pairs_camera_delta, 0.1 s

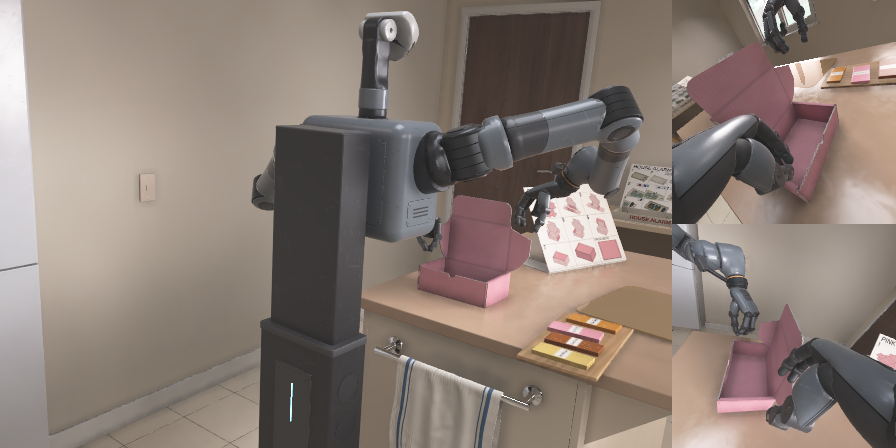R 519 -1 1629, -32 94 12, -38 -25 89, 46, tips 17 15 124, 26 78 125, 6 78 124, -13 40 67. L 263 66 1742, 1 100 1, -98 1 -21, 0, tips 18 -41 122, 24 -55 123, 6 -57 123, -13 -40 65. Base. Camera 557, 5 -98 -22

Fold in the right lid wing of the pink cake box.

R: position x=+30 y=-4 z=+34 rotation rx=-3.2 ry=+5.2 rz=+6.2 grip=+1 thumb thumb_x=+0 thumb_y=+0 thumb_z=+0 index index_x=+1 index_y=+0 index_z=+0 middle middle_x=+0 middle_y=+0 middle_z=+0 ring ring_x=+0 ring_y=+0 ring_z=+0 | L: position x=+26 y=+5 z=-12 rotation rx=+5.2 ry=+6.4 rz=+2.7 grip=+10 thumb thumb_x=-1 thumb_y=+7 thumb_z=+2 index index_x=+0 index_y=-5 index_z=+1 middle middle_x=+0 middle_y=-3 middle_z=+2 ring ring_x=+0 ring_y=+0 ring_z=+2 | base forward=+0 left=+0 turn_left=+0.0
